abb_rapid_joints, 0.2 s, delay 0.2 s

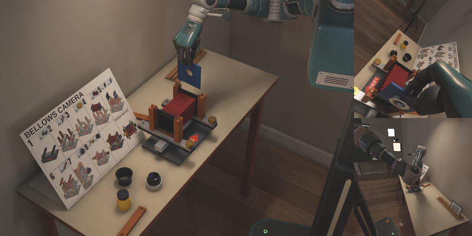R joints 40 45 -35 109 76 -79 -25, 496 -113 314, 0 -1 -100, 37 93 -1, 0, tips 15 40 124, 23 55 126, 6 54 125, -10 43 56, -22 42 51. Torso joints 882. Base. Camera 186 1232 1293, 19 -72 -67, -97 -26 0
MoveAbsJ [39.5,44.5,-35.0,108.8,76.2,-79.4,-25.4], vmax, fine, tool0;
g_MoveTo 0.0;
Set_thumb [14.9,39.9,124.2];
Set_index [23.3,54.6,125.5];
Set_middle [6.0,54.4,125.1];
Set_ring [-10.1,43.0,55.8];
Set_little [-22.1,41.5,50.7];
Set_torso [882.4];
Set_base [0.0,0.0,0.0];

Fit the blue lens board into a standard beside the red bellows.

MoveAbsJ [38.9,43.8,-35.9,108.0,76.0,-78.9,-27.0], vmax, fine, tool0;
g_MoveTo 0.3;
Set_thumb [17.1,55.0,118.4];
Set_index [21.7,46.8,122.6];
Set_middle [5.5,46.8,121.5];
Set_ring [-10.2,43.3,55.7];
Set_little [-21.7,41.5,50.6];
Set_base [0.1,0.1,0.0];
